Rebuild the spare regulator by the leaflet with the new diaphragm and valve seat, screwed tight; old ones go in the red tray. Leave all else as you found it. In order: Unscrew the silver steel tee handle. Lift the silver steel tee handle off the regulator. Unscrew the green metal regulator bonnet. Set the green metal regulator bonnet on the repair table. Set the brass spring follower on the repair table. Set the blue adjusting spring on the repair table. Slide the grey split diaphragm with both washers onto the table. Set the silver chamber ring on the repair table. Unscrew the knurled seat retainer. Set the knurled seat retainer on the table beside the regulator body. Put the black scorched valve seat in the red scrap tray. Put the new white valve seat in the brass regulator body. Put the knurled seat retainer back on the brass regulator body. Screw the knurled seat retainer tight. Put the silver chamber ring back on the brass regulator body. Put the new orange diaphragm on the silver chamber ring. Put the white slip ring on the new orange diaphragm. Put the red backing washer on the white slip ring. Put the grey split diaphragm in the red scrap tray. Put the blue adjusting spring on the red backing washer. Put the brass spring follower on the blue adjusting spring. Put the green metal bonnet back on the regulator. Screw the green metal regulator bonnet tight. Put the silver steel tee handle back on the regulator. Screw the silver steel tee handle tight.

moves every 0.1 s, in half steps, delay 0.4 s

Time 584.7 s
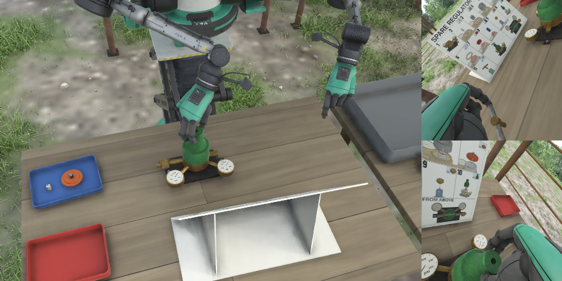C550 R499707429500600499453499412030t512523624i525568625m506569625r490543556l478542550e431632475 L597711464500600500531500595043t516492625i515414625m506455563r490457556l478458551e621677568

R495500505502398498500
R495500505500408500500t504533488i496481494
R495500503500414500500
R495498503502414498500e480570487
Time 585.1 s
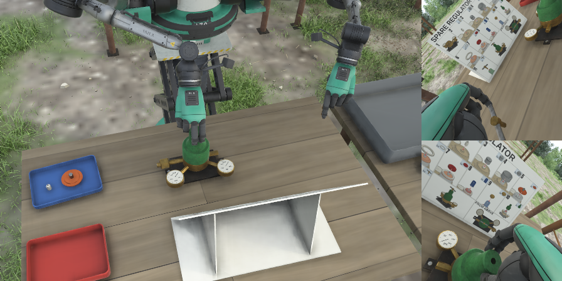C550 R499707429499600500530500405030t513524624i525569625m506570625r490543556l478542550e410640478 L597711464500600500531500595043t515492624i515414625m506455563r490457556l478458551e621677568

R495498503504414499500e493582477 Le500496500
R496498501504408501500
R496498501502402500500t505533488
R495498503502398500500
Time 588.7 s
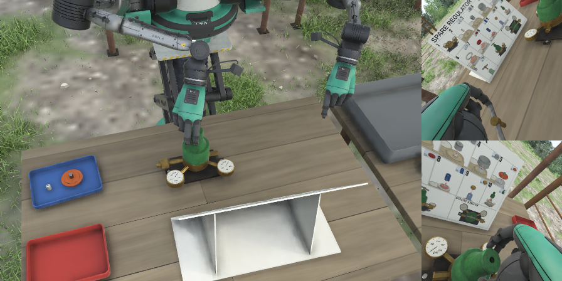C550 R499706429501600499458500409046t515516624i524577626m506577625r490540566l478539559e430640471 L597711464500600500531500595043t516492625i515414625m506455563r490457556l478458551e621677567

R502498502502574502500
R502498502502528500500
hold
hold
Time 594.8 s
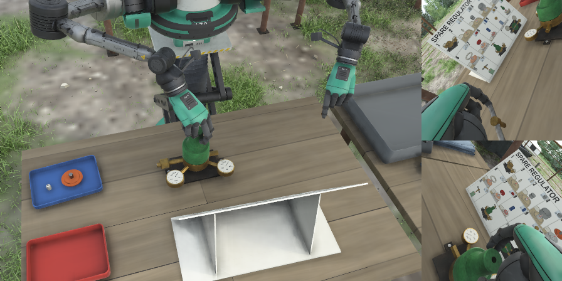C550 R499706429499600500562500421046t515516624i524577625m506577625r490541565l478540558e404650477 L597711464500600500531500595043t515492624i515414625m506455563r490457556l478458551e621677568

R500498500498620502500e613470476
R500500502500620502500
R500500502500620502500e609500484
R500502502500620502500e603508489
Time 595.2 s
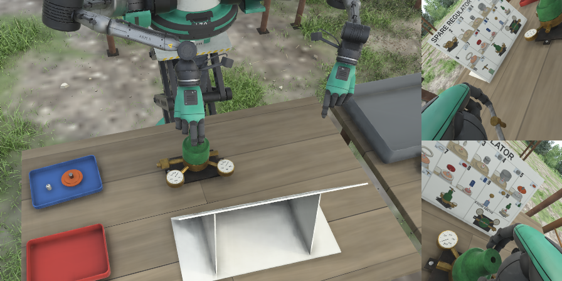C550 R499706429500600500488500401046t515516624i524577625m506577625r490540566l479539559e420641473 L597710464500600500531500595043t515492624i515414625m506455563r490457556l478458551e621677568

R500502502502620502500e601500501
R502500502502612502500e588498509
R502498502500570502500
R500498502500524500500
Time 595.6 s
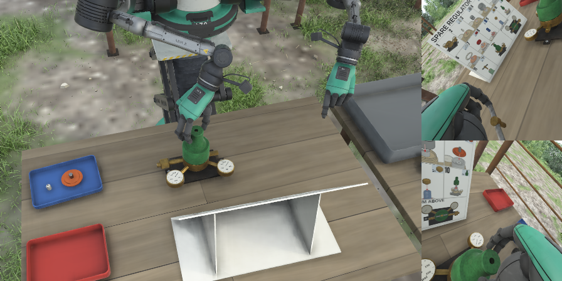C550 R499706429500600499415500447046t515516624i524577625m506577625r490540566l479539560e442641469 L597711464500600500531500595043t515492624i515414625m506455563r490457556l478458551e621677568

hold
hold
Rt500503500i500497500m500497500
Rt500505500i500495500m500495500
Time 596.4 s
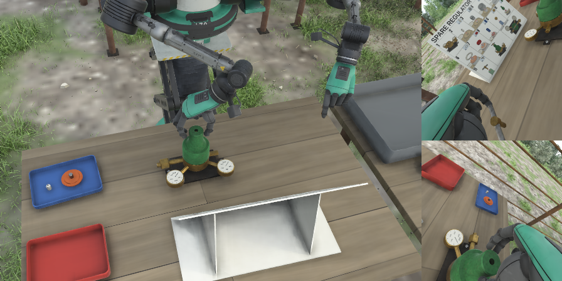C550 R499706429500600500400500497041t515518624i524574625m506574625r490540566l479539560e453641470 L597710464500600500531500595043t515492624i515414625m506455563r490457556l478458551e621677568

Rt500504499i499499499m500499499
Rt501513498i499496499m500496498r500501498l500501498
Rt502520496i499493498m500493497r500500497l501500497
Rt502521495i499490498m500491497r500500497l501501497 Lt499487500
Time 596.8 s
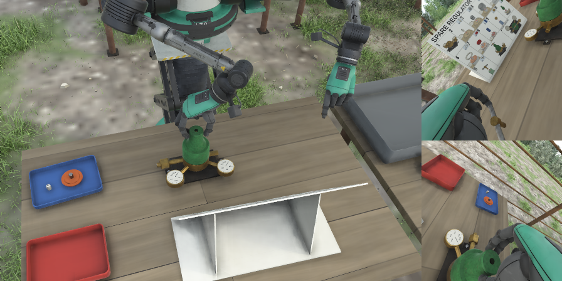C550 R499706429500600500400500497036t515518625i524570626m506569626r490540566l479539560e453641470 L597710464500600500531500595043t515492624i515414625m506455563r490457556l478458551e621677568

R498498500500494500500t501520495i499489498m499490497r500500497l501501497
R498498500500456500500r500500497
R498498500500414500500r500500497l500500498e452468509
R500498500500394500500r500500497l500500498
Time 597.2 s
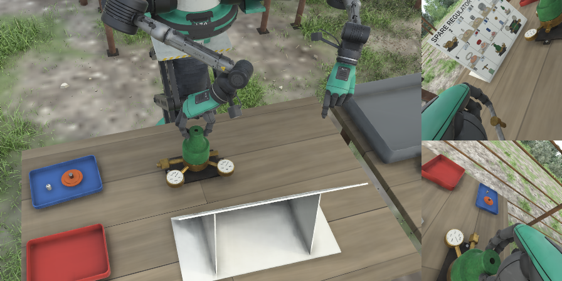C550 R499706429500600500400500497033t515522624i524570625m507569625r490540563l479539557e453641470 L597711464500600500531500595043t515492624i515414625m506455563r490457556l478458551e621677568

R500500502500390500500e421474513 Lt502487499
R500500502502390500500r500501497l500501498
R500500502502390500500e403496516
R500500502502390498500
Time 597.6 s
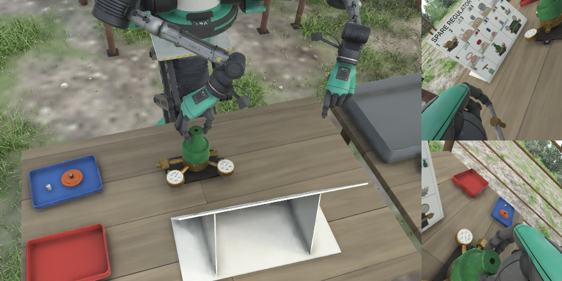C550 R499706429500600500415499447032t515522624i524569626m505569625r490540560l479540554e444636472 L597710464500600500531500595043t514492625i515415625m506455563r490457556l478458551e621677568

R500498502500390498500i498489497r499501499l500501498e396524519
R501500504500390498500
R501500504502392500500e414540520
R501500504502400500500r500502499
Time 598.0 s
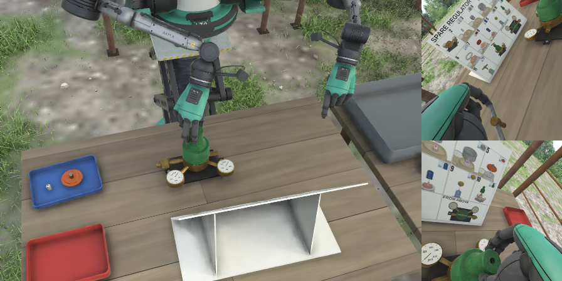C550 R499706429499600500481500402032t515522624i524570626m505569625r490541557l479541552e424635475 L597711464500600500531500595043t515492624i515414625m506455563r490457556l478458551e621677567

R501500504502408498500
R499498504502412498500
R501498504502414498500e486558488
R501498504504416499500e499574478 Le500498500
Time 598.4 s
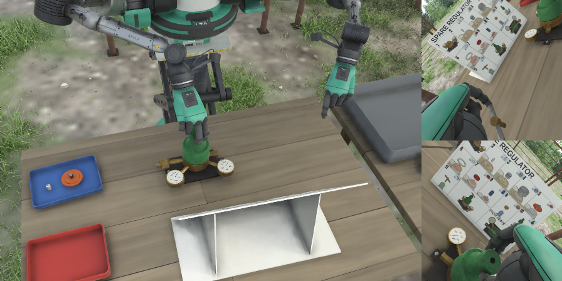C550 R499706429498600499557500418032t515523624i524570626m505569625r490542556l478542551e407643478 L597711464500600500531500595043t515492624i515414625m506455563r490457556l478458551e621677568

R499498504504410499500
R499498504502400500500
R499498504502394500500
R499498504504390501500
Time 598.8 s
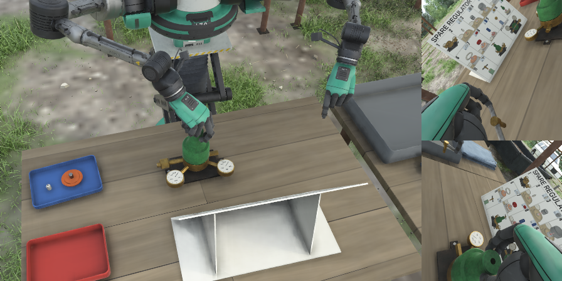C550 R499706429499600499595501468032t514522624i524570625m505569625r490543556l478542550e403655476 L597711464500600500531500595043t515492624i515414625m506455563r490457556l478458551e621677568

R500498502502388500500
R500498502502392500500e608506469
R499498504500428500500
R499498504500470502500
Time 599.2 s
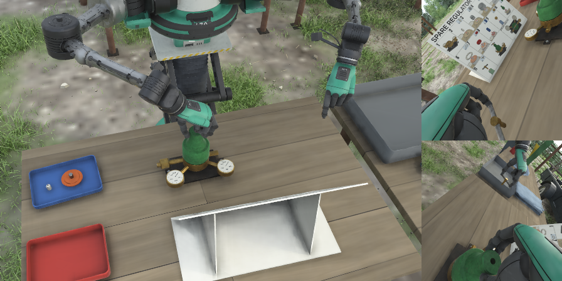C550 R499706429500600499590501543032t514522624i524570625m505569625r490543556l478542550e415663468 L597711464500600500531500595043t515492624i515414625m506455563r490457556l478458551e621677568

hold
hold
R500498502500500500500
hold
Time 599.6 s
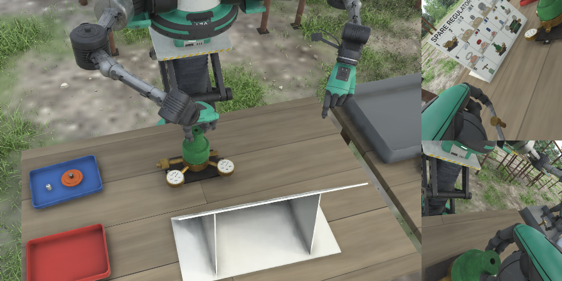C550 R499706429501600500555500583032t514522624i524569625m505568625r490543556l478542550e431664464 L597711464500600500531500595043t515492624i515414625m506455563r490457556l478458551e621677568

hold
hold
R500498502500500500500
hold
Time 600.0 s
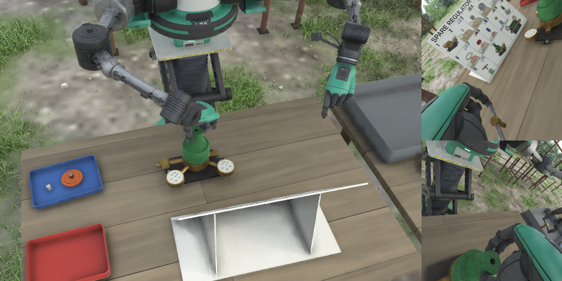C550 R499706429501600501555499584032t514521624i524569625m505568625r490543556l478542550e431664464 L597711464500600500531500595043t515492624i515414625m506455563r490457556l478458551e621677568

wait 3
R498498502498504502500t501511498i499494499m501495499
R498498500498510502500t500501500i500499500m500499500
R498498500500516502500t500499500i500501500m500501500
R498498500500528500500t500499500i500502500m499501500
R498500500498564500500t501498500i500502500m500502500
R498500500498600500500t501498500i500502500m500502500e401492530
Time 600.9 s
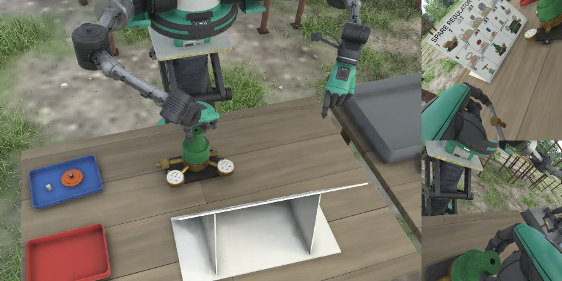C550 R499706429500600500557500582033t514521624i524569626m506569626r490543556l478542550e430664464 L597711464500600500531500595043t515492624i515414625m506455563r490457556l478458551e621677568

R498498502498616500500t501496500i500506500m500507500r500499502l500499501
R497498504500616498500t500498500m501506500r500498506l501498505e411478544
R499498504499608496500t500499500r500499504l500498504e433464541
R502498502498598498500r500497504l500500504
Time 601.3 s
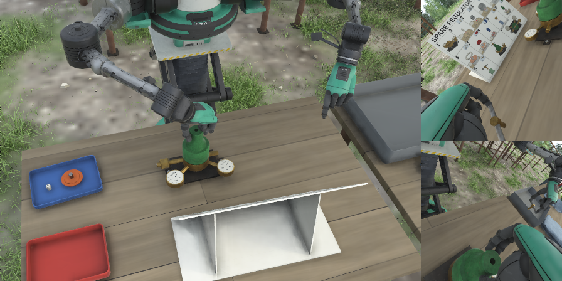C550 R499706429499600499587502549038t514518624i524572626m505572626r490543556l478542550e418664468 L597711464500600500531500595043t515492624i515414625m506455563r490457556l478458551e621677568

R502498502498592498500r500498504l500499504
R500500500498590498500l501499504
R500498500498592500500e512462504
R500498500500596502500r500500502e533450495
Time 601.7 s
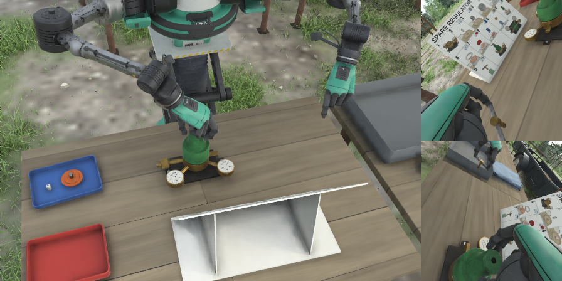C550 R499706429499600500596501471046t515516624i524577626m506577626r490541561l478540555e403657476 L597710464500600500531500595043t515492624i515414625m506455563r490457556l478458551e621677568

R502498500498600502500l500500501
R502500500498606502500r500501501e572456478
R500500500498614502500
R498498498498618502500e607466475
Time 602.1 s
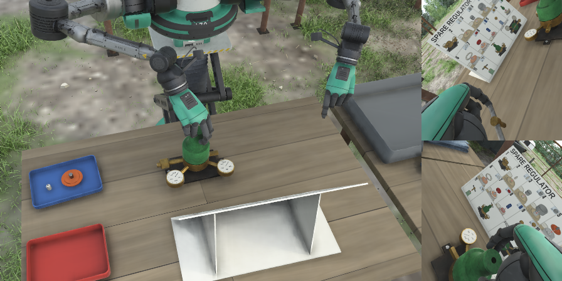C550 R499706429500600501555501417046t515516624i524577626m506578626r490540565l479539559e405650477 L597710464500600500531500595043t515492624i515414625m506455563r490457556l478458551e621677568

R500498500500618502500
R500498500500620502500e610496480
R500500502500620502500e607504485
R499502504501618504500e605494499
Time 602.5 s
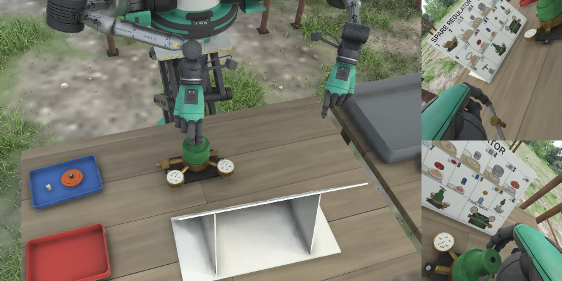C550 R499706429501600500476500403046t515516624i524577626m506578626r490540566l478539560e422642472 L597711464500600500531500595043t515492624i515414625m506455563r490457556l478458551e621677568

R499500504502618502500e600492506
R502496502500592502500
R502498502502546502500
R500500500502512500500
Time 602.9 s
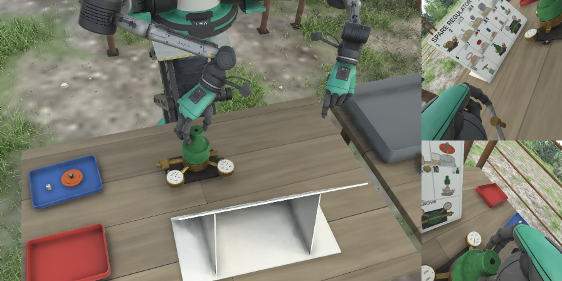C550 R499706429500600500410500457046t515516624i524577626m506578626r490540566l478539560e444641469 L597711464500600500531500595043t515492624i515414625m506455563r490457556l478458551e621677568

hold
hold
Rt500505500i500494500m500494500
hold
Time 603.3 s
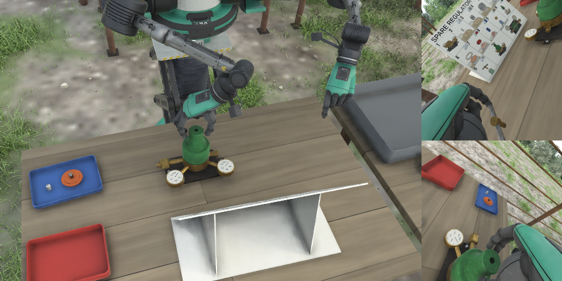C550 R499706429500600500400499498046t515516624i524577626m506578626r490540566l478539560e453642470 L597711464500600500531500595043t515492624i515414625m506455563r490457556l478458551e621677568

Rt500505500i500494500m500494500
Rt500504500i500494500m500494500
Rt500499500i500494500m500494500
Rt501504499i499497499m500497498
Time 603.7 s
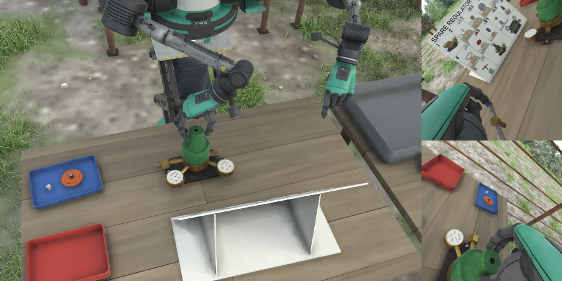C550 R499706429500600500400500498038t515520624i524573626m506573626r490540566l478539560e453642470 L597711464500600500531500595043t515492624i515414625m506455563r490457556l478458551e621677568

Rt501513497i499495498m500495497r500500498l501500498
Rt502521495i498492497m500493496r500500497
R500498502500476500500t502521495i499491498m500491497r500500497l501500497
R498498500500432500500i499489498r500500497e462472509
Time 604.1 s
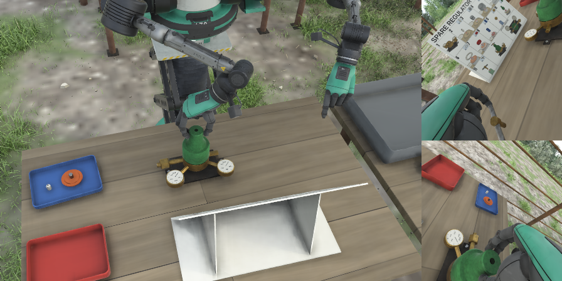C550 R499706429500600500400500498035t515519624i524569626m506569626r490540566l478539560e453642470 L597710464500600500531500595043t515492624i515414625m506455563r490457556l478458551e621677568

R498498500500402500500r500500497l501500497
R498498500500392500500r500500497
R500498500500390500500r500500497l500500498e415478514
R500498500500390500500t500519495r500501497l500500498
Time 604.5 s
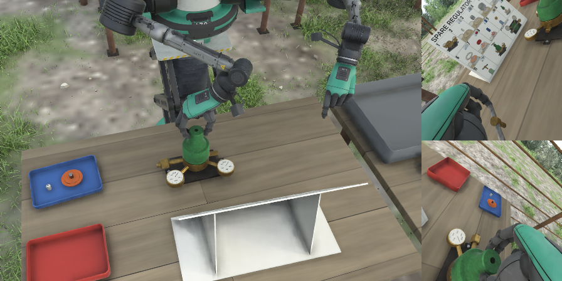C550 R499706429500600500403500475033t515522624i524570625m506570625r490540562l479539557e449639470 L597711464500600500531500595043t515492624i515414625m506455563r490457556l478458551e621677568

R502498500502390500500e400500518
R502498502502392500500l500501498
R502498502500392498500r499501498
R502498502502390498500e408538521
